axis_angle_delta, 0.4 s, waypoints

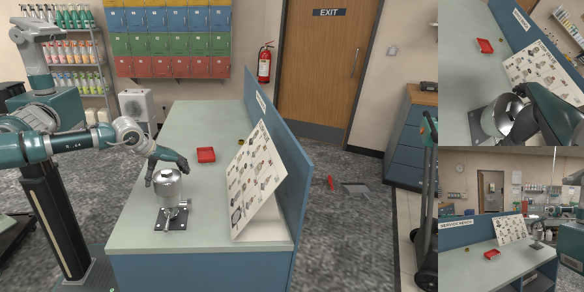R 522 -236 186, -1 -1 -100, 74 67 -1, 96, tips 15 -18 120, 21 111 121, 4 111 123, -13 112 119, -28 107 100. Base. Camera 701 -906 648, -1 89 -46, 100 0 -1

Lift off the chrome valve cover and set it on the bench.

position: 0.1 0.1 0.1; rotation: 0.00 -0.02 -1.00 36.6; thumb: 0.0 0.0 0.0; index: 0.0 0.0 0.0; middle: 0.0 0.0 0.0; ring: 0.0 0.0 0.0; little: -0.1 0.3 -0.2
